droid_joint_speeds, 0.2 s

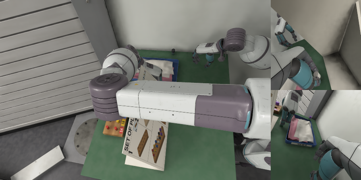R joints 8 23 -27 138 1 -92 30, 442 -101 88, 0 -1 -100, 100 9 0, 36, tips 21 29 154, 30 86 154, 6 86 154. L joints 95 38 -118 85 130 -67 -101, 567 167 42, -10 8 -99, 68 74 -1, 2, tips 21 -42 153, 25 -75 155, 8 -54 83. Torso joints 554. Base. Camera 122 564 945, 47 -27 -84, -68 -72 -14

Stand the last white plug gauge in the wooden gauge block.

[0.00, 0.00, 0.00, 0.00, 0.00, 0.00, 0.00, 0.69, 0.000, 0.000, 0.000, 0.000, 0.000, 0.000, 0.000, 0.000, 0.000, 0.00, 0.00, 0.00, 0.00, 0.00, 0.00, 0.00, 1.00, 0.000, 0.000, 0.000, 0.000, 0.000, 0.000, 0.000, 0.000, -0.016, 0.000, 0.000, 0.000, 0.00]
